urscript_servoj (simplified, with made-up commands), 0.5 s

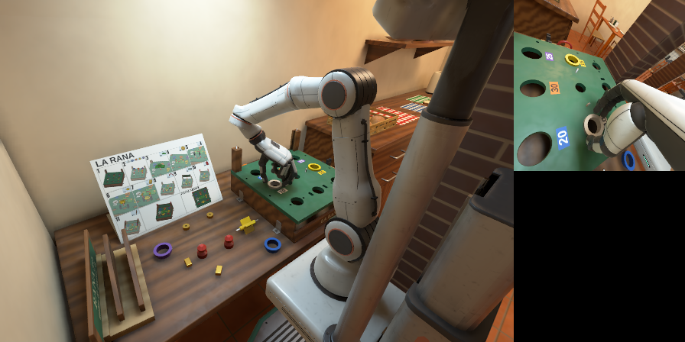R joints -1 12 108 -59 108 108, 462 -104 139, -2 0 -100, -71 -71 1, 56, tips 21 26 177, 34 102 178, 9 103 178, -14 60 80, -31 59 72. Torso joints 386. Base. Camera -142 527 705, 64 -56 -52, -63 -77 5
servoj([-0.0095, 0.2114, 1.8924, -1.0359, 1.8862, 1.8801])
rq_move(150)
set_thumb([0.021, 0.026, 0.177])
set_index([0.034, 0.102, 0.178])
set_middle([0.009, 0.103, 0.178])
set_ring([-0.014, 0.060, 0.080])
set_little([-0.031, 0.059, 0.072])
set_torso([0.386])
set_base([0.000, 0.000, 0.0000])

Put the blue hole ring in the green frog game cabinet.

servoj([-0.1073, 0.0733, 2.0157, -1.0194, 1.9517, 1.9197])
rq_move(116)
set_thumb([0.021, 0.018, 0.177])
set_index([0.033, 0.114, 0.178])
set_middle([0.009, 0.114, 0.178])
set_ring([-0.014, 0.057, 0.089])
set_little([-0.031, 0.056, 0.082])
